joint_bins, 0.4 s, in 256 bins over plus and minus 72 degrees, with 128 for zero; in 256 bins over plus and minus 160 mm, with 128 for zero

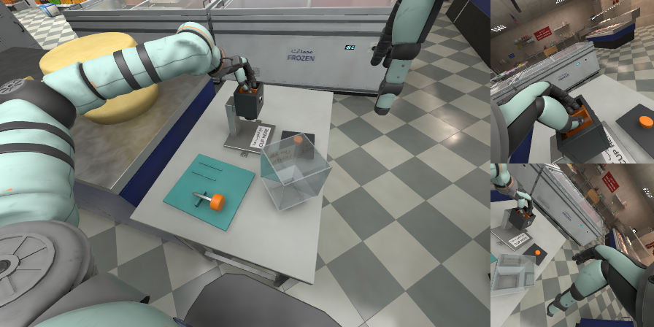R joints 142 55 -80 114 -115 108 -125, 404 -26 384, 0 0 -100, 100 0 0, 81, tips 13 -10 103, 18 89 104, 3 90 105. L joints 78 75 -57 103 83 -59 81, 621 224 204, 16 -37 -91, -99 -9 -14, 12, tips 13 -27 104, 18 -52 105, 3 -52 105. Torso joints 192. Base. Head 23 43. Camera 166 33 503, 53 28 -80, 38 -92 -7

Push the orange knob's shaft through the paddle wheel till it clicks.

128 128 128 128 128 128 128 255 128 128 128 128 128 128 128 128 128 134 131 130 126 138 122 125 41 128 128 128 128 128 128 128 129 128 128 128 128 128 128 128
